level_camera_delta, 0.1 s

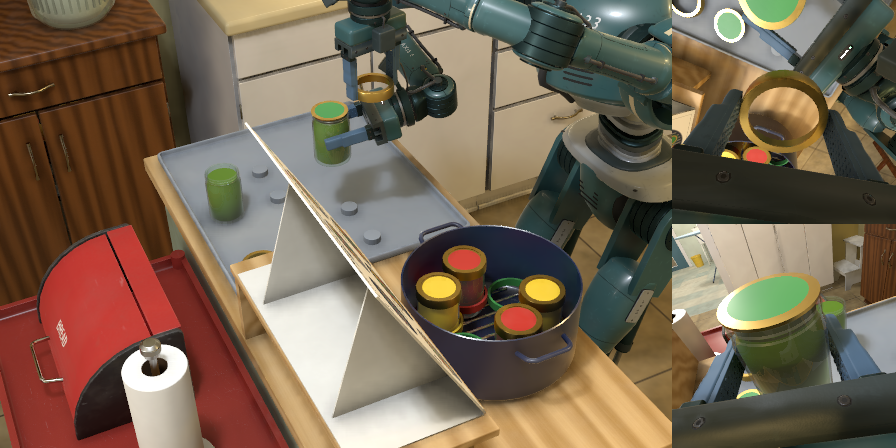R -61 943 1528, -96 18 -21, -22 -1 98, 65. L 20 823 1478, 0 100 -1, 82 1 58, 71. Base. Camera 1141, -3 60 80, 100 5 0

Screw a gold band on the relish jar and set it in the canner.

R545525475500499500490 L499524499500499500487 B500500500
